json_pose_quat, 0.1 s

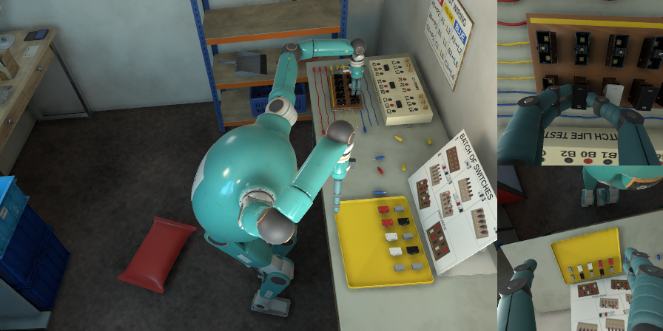R 319 -190 1153, 0 0 -100, 0 100 0, 126, tips 0 -75 146, 12 74 147, -12 74 147. L 378 638 874, 1 -3 -100, -11 99 -3, 17, tips 0 16 144, 12 -17 146, -12 -17 146. Base. Camera 315 -1017 2188, -20 64 -74, 98 17 -12
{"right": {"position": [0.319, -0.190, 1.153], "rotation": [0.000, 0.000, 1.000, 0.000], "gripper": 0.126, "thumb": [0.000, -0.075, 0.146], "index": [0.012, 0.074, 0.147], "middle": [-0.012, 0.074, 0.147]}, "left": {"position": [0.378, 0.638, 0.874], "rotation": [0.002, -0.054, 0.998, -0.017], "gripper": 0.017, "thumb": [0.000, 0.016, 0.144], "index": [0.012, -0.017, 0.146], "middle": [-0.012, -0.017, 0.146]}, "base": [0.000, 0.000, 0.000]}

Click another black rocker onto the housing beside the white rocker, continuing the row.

{"right": {"position": [0.320, -0.190, 1.153]}, "left": {"position": [0.378, 0.638, 0.872], "gripper": 0.002, "thumb": [0.000, -0.009, 0.132], "index": [0.012, 0.003, 0.137], "middle": [-0.012, 0.004, 0.138]}}
